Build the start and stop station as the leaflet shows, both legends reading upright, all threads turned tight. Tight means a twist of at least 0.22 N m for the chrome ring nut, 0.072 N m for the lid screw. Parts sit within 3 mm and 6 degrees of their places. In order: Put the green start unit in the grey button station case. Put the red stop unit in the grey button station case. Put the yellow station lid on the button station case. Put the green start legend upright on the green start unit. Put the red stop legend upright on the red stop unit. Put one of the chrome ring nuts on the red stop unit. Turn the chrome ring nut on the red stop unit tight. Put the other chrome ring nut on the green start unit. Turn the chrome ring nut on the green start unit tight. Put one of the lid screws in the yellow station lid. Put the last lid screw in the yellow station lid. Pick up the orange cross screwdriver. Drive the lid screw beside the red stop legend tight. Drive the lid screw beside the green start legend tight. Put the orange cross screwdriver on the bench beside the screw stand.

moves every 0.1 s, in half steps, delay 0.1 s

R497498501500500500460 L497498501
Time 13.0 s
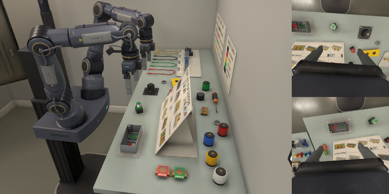C532 R481615454500600500519500598110e404559444 L496623529500600500519500598110e435558579

R497502505500500500460 L499502506
R498510514500500500460 L500508515500502500500
R499522530500500500460 L500520533500510500500
R499534546500500500468 L503532552500520500500
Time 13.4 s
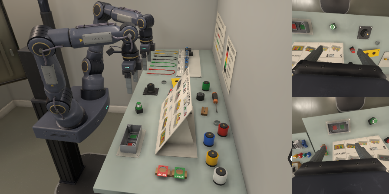C532 R481616456500600500519500598084e404559444 L496624531500600500520500598110e435558579

R499548564 L507546571500530500500
R498560576 L508554583498538499500
R498568585 L508560592498542499500
R497570587 L506558591500542500500
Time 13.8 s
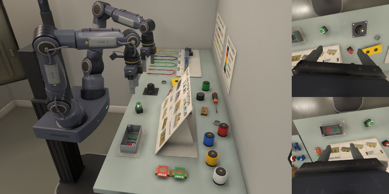C532 R482627469500600500519500598060e407559446 L498634546500600499542501591110e433558585

R499570588 L507552580501536498500
R500568586 L506542564501528498500
R498568585 L502530547501518498500
R499568583 L499518530
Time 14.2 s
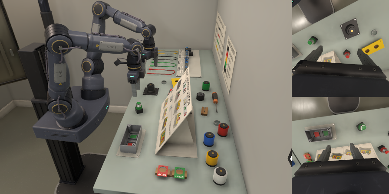C532 R482642488500600500519500598060e415560451 L500645561500600499562500578110e431559590

R499568583 L500508515
R498570585 L499502506
R497572582
R499570574
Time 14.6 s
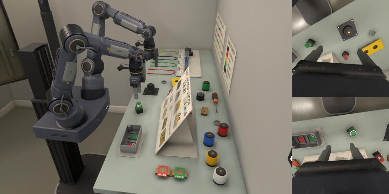C532 R482657505500600500519500598060e426562460 L500647565500600500564500577110e431559591

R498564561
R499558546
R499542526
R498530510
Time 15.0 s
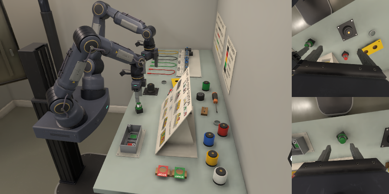C532 R483670517500600500519500598060e436567470 L500647565500600500563500577110e431559591

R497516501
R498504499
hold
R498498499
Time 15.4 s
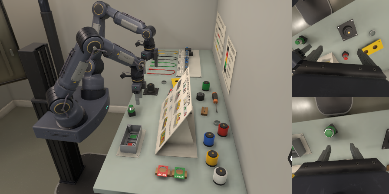C532 R483673518500600500519500598060e438569472 L500646565500600500563500577110e431559591

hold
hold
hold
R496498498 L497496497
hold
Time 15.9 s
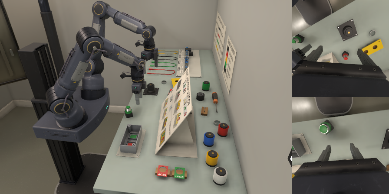C532 R483673518500600500519500598060e438569472 L500646565500600500563500577110e431559591

hold
L496498498
hold
R495498497
R486498491
R474500486
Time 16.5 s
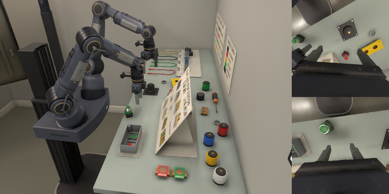C532 R482673518500600500519500598060e438568472 L500646564500600500563500577110e431559591

R454502475
R439506465
R438514463
R446522469
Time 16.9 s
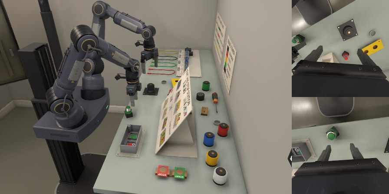C532 R474674513500600500519500598060e433565469 L500646564500600500563500577110e431559591

R465530480
R484532492500500500460
R495526497500500500460
R498516499500500500460
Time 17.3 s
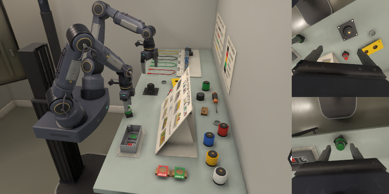C532 R467679509500600500519500598060e431564468 L500646564500600500563500577110e431559591

R498506499500500500460
R498502499500500500460
R498500499500500500471
hold
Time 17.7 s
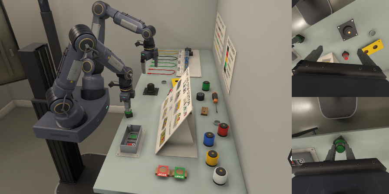C532 R467682509500600500519500598028e432565469 L500646564500600500563500577110e431559591

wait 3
R498490499
R498476499
R499454497500502500500
R499434493500506500500
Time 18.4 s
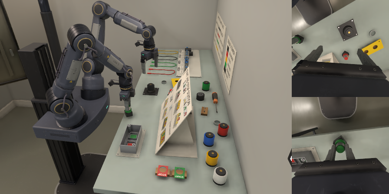C532 R467679509500600500519500598028e431564468 L500646564500600500563500577110e431559591

R502418477500514500500
R508414455500522500500
R511428428500528500500
R515448410499530502500
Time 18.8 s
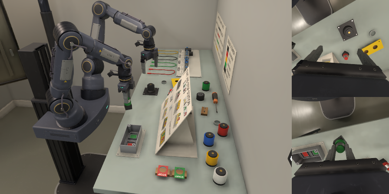C532 R468662502500600500530500595028e421560460 L500646564500600500563500577110e431559591

R518470398497530501500
R521486393498530499500
R520500390500530500500
R519508396500530500500
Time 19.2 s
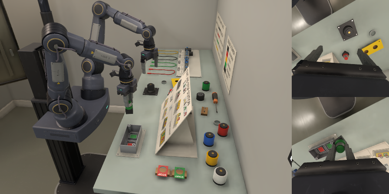C532 R472657481500600500550500586028e412559452 L500646564500600500563500577110e431559591

R517518406498526499500
R515528421498520499500
R509544447498512499500
R504556473
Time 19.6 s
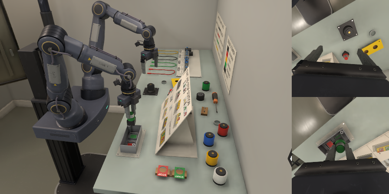C532 R475662463500600500564500577028e412560448 L500646564500600500563500577110e431559591

R500556491500502500500
R496548498
R497534501
R497522501
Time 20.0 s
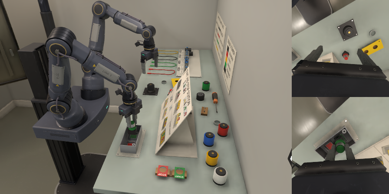C532 R476673461499600500565501576028e418562448 L500646564500600500563500577110e431559591

hold
hold
R498498499
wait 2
R499500502
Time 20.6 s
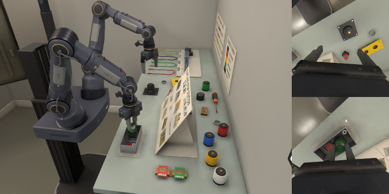C532 R476675461499600500565500576028e420563448 L500646564500600500563500577110e431559591

R500504504499498497500
R500508504
R497508501
R498508499
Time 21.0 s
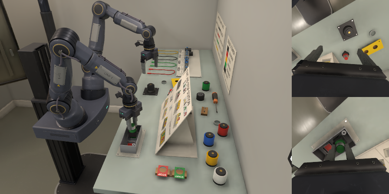C532 R476676461500600499565500576028e421563448 L500646564500600500563500577110e431559591

R498510499
R498510499
R498510499
R498508499
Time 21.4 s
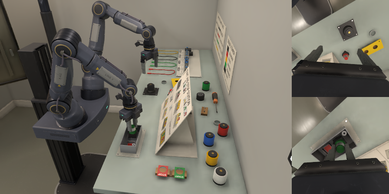C532 R476679461500600500565500576028e423563448 L500646564500600500563500577110e431559591

R497508501
hold
hold
R498498499
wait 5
R497500501500500500515
hold
hold
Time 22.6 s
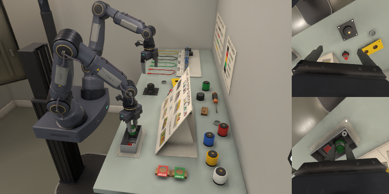C532 R476680461501600500565500576028e424564448 L500646564500600500563500577110e431559591

hold
hold
R500498500
R500492500 L503502499500498500460
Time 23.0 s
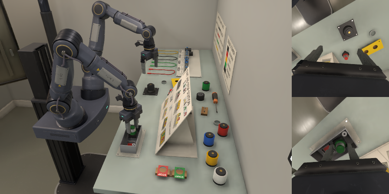C532 R476680461500600500565500576043e424564448 L500646564500600500563500577110e431559591

R498484499 L511506496500494500460
R496470498 L520512494500482500460
R493454492 L529516489500464500500
R483452475 L536522488500446500460
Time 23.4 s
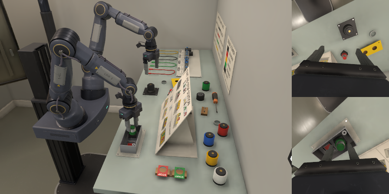C532 R476676461500600500565500576043e422563448 L503648563500600500556500583093e434560589

R469460448 L544526485500430500500
R455474426 L547526484500422500500
R446482411 L548526482501416498500
R442488407 L547528484501416498500
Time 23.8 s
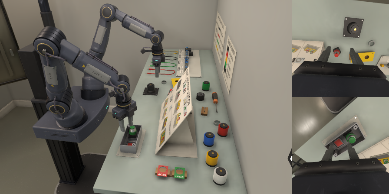C532 R469668449501600500565500576043e410560444 L513654560500600500509500600060e443562583

R442492405 L546530486498416499500
R442494407501500503500 L546530486498416499500
R441496404 L546532486500414500500
R442496405 L544532485500418500500
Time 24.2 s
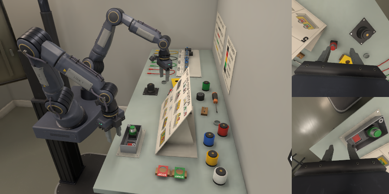C532 R457667430500600501565500576043e398559441 L522660557500600500450500587060e453566575

R441496403 L543532487500420500500
R444494406 L538534489501432498500
R446494411 L533536491501450498500
R451496420 L522534495498468499500
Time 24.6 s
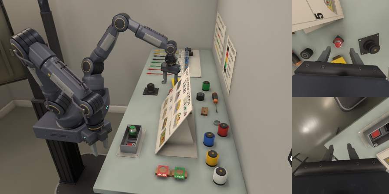C532 R445666410500600501565500576043e392559440 L531667554500600500413500550060e462572567

R458496432 L510528498498486499500
R470496455 L502516501
R478498470
R488498483
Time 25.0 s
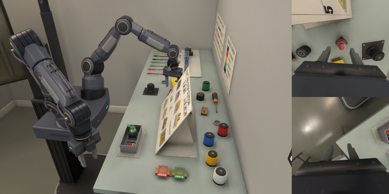C532 R438666397499600501565500576043e392560439 L534672553500600500409500541060e466576564

hold
hold
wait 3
R498500504 L498498504
hold
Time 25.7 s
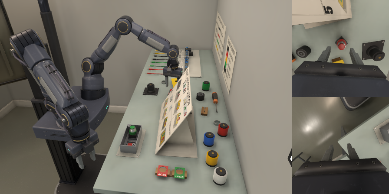C532 R437666396499600500565500576043e392560439 L534672553500600500409500541060e466576564

R498498504
hold
R499498502
L497500501
L496506500
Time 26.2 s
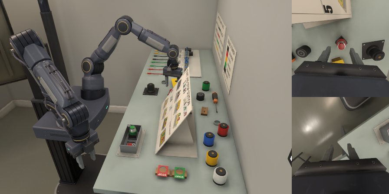C532 R437666396499600500565500576043e392560439 L534672554500600500409500541060e466575564

L495514502
L493526501
L493534501
L496534500
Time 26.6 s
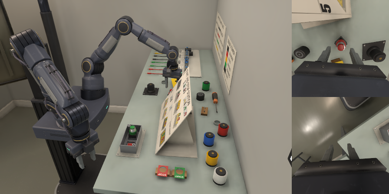C532 R437666396499600500565500576043e392560439 L533675554500600500409500541060e466576564

L497524501500500500460
L497516501500500500460
L499510502500500500460
L499504502
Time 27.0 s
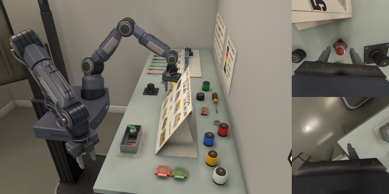C532 R437666396499600500565500576043e392560439 L533681553500600500409500541060e468578563

hold
L497498501500500500460
L497498501500500500464
hold
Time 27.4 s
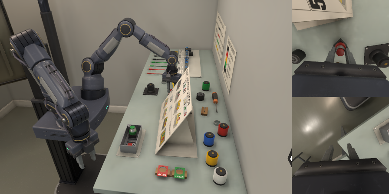C532 R437666396499600500565500576043e392560439 L533682553500600500409500541029e469579563

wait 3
L499488502
L499474502
L497450501
L494430499
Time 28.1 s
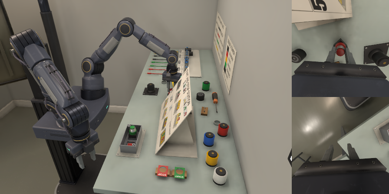C532 R437666396499600500565500576043e392560439 L533680553500600500409500541029e468578563

L484412497500504500500
L469408495500506500500
L450424488500510500500
L432450480500510500500
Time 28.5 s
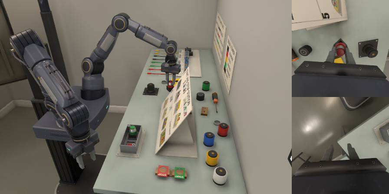C532 R437666396499600500565500576043e392560439 L530663553500600500410500543029e460571566

L419476465500512500500
L415490445500514500500
L421498424500516500500
L434500410499514502500
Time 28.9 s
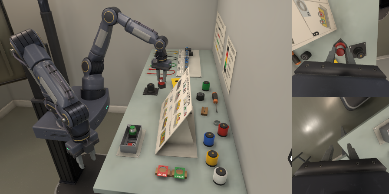C532 R437666396499600500565500576043e392560439 L514657545501600500414500551029e448563568

L445500400499514502500
L452498399500514500500
L456498394500516500500
L461498394500514500500
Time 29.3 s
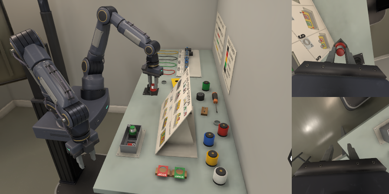C532 R437666396499600500565500576043e392560439 L502657525500600500420500560029e443561562

L463498395500514500500
L461498394498514499500
L458498395498516499500
L460498396500514500500
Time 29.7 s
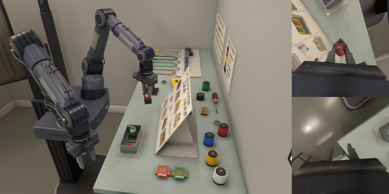C532 R437666396499600500565500576043e392560439 L494657503500600501427500568029e443563550

L460498396500514500500
L461500394497514501500
L462498397497516501500
L462498397500516500500
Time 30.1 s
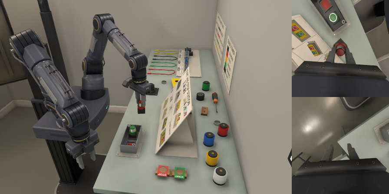C532 R437666396499600500565500576043e392560439 L486657480500600500434500575029e442567537

L461502394500514500500
L460508396498512499500
L466516407498510499500
L469526420
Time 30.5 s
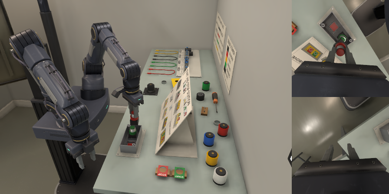C532 R437666396499600500565500576043e392560439 L478658458500600501442499582029e441575523

L480542449
L487556470498502499500
L495558491
L498550499
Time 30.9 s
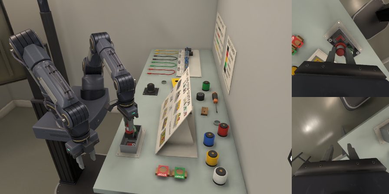C532 R437666396499600500565500576043e392560439 L473666446500600501445500583029e440584513

L498534504
L498520504
L499508502
hold
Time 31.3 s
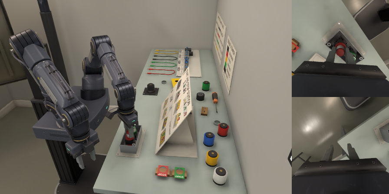C532 R437666396499600500565500576043e392560439 L473675445500600500445500583029e441586511

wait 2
L498498504
hold
L498500504
L496504505
L496508505
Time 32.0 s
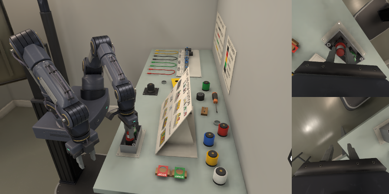C532 R437666396499600500565500576043e392560439 L473675445500600500445500583029e441587511

L498508504
L499508502
L499510502
L499510502
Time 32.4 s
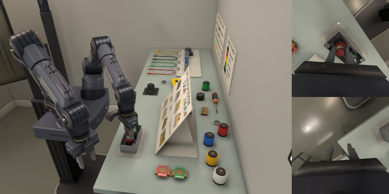C532 R437666396499600500565500576043e392560439 L473678446500600500445500584029e441587510

L498510504
L498510504
L498510504
hold
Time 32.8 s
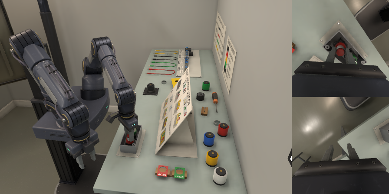C532 R437666396499600500565500576043e392560439 L473680446500600500445500584029e442588510

hold
L499498502
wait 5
L498498504500500500515
hold
hold
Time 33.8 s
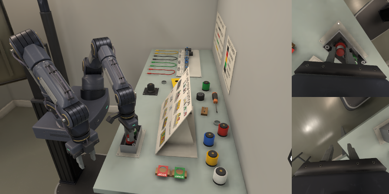C532 R437666396499600500565500576043e392560439 L473680445500600500445500584029e442588510

hold
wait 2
L497492501
L497482501
L501466507
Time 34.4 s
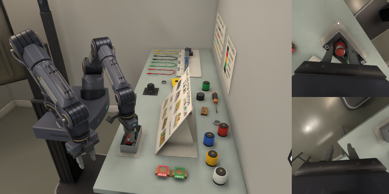C532 R437666396499600500565500576043e392560439 L473680446500600500445500583044e442588510

L504452515
L511452538500498500540
L521462569500494500540
L533476597500490500540
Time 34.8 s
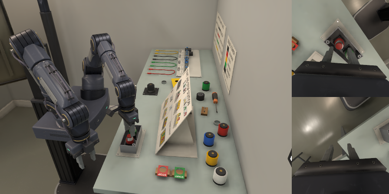C532 R437666396499600500565500576043e392560439 L474672449500600500445500583044e441583514

L536486607500486500540
L538492612500480500540
L538496614500478500538
L539498617500476500500
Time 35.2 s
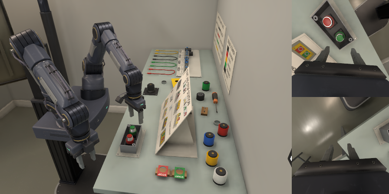C532 R437666396499600500565500576043e392560439 L482668470500600500437500577075e443573528

L539500617500476500500
L539498617502476501500
L538498614502476501500
L539498615500476500500
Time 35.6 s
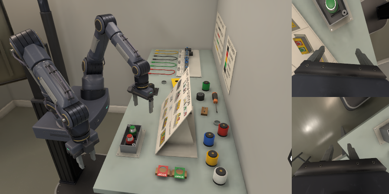C532 R437666396499600500565500576043e392560439 L490668493500600500424500566098e444567541

L539500615500476500500
L539500617500476500500
L539498615501476498500
L540498613501476498500
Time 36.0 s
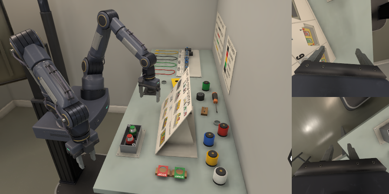C532 R437666396499600500565500576043e392560439 L499668517500600499414500551098e446564553

L543498612502476501500
L547498608502478501500
L552500608500478500500
L555500605500476500500
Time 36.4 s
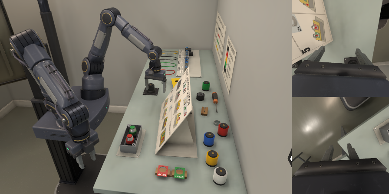C532 R437666396499600500565500576043e392560439 L508668540500600500407500536098e449564562

L561498603500476500500
L566498601501476498500
L570500601501476498500
L570500596500476500500
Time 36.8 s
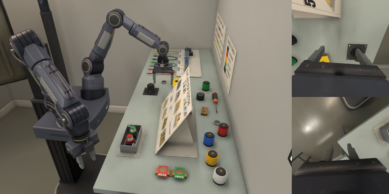C532 R437666396499600500565500576043e392560439 L521668561500600500402500519098e455567568

L573500595500478500500
L571502590501480498500
L569508589501484498500
L562516581501490498500
